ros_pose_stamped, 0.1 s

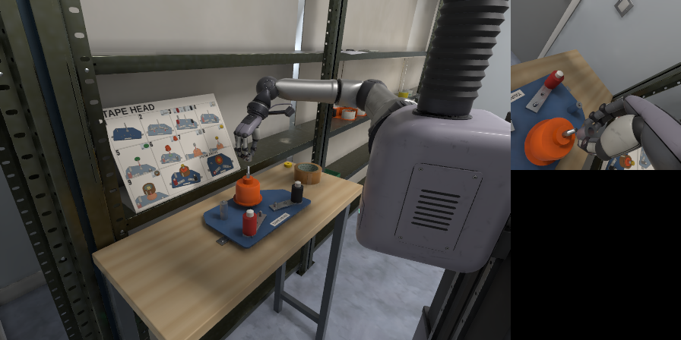R 439 -255 1077, 0 -1 -100, 34 94 -1, 15, tips 13 23 105, 20 50 106, 6 51 105, -8 35 48. Base. Camera 148 439 1370, 33 -85 -41, -93 -37 2
pose: {position: {x: 0.4388, y: -0.2549, z: 1.0772}, orientation: {x: 0.170, y: 0.985, z: -0.003, w: 0.001}}
gripper: {position: 0.0147}
thumb: {thumb_x: 0.0127, thumb_y: 0.0231, thumb_z: 0.1046}
index: {index_x: 0.0205, index_y: 0.0495, index_z: 0.1061}
middle: {middle_x: 0.0056, middle_y: 0.0513, middle_z: 0.1052}
ring: {ring_x: -0.0082, ring_y: 0.0352, ring_z: 0.0476}
base: {forward: 0.0000, left: 0.0000, turn_left: 0.000}

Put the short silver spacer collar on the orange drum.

pose: {position: {x: 0.4347, y: -0.2492, z: 1.0719}, orientation: {x: 0.170, y: 0.986, z: -0.001, w: -0.001}}
gripper: {position: 0.0002}
thumb: {thumb_x: 0.0143, thumb_y: 0.0348, thumb_z: 0.1016}
index: {index_x: 0.0189, index_y: 0.0418, index_z: 0.1037}
middle: {middle_x: 0.0052, middle_y: 0.0474, middle_z: 0.1038}
ring: {ring_x: -0.0082, ring_y: 0.0359, ring_z: 0.0468}
